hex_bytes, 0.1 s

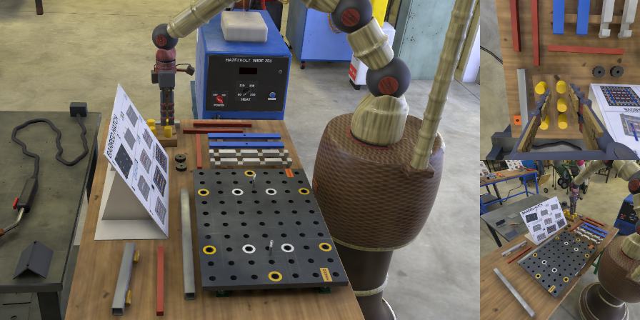R -190 829 1614, 2 100 0, 19 0 -98, 39. Base. Camera 933, 4 52 85, 100 -7 0

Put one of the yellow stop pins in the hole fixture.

8058007FD800800800B54800800800
